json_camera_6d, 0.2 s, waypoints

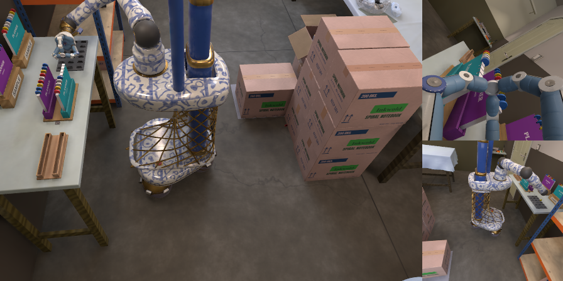R -665 -383 1456, 17 77 -61, -83 -23 -51, 17, tips 0 -16 132, 13 9 133, -16 9 131. Base. Camera 1915, 6 -59 -80
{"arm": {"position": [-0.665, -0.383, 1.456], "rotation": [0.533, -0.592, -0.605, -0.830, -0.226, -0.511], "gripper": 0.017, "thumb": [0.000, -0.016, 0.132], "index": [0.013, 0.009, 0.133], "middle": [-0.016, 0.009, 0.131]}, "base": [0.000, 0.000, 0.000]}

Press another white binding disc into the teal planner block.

{"arm": {"position": [-0.661, -0.370, 1.443], "rotation": [0.528, -0.597, -0.604, -0.833, -0.228, -0.504], "gripper": 0.003, "thumb": [0.000, -0.015, 0.131], "index": [0.011, 0.008, 0.132], "middle": [-0.014, 0.008, 0.130]}, "base": [0.000, 0.000, 0.000]}
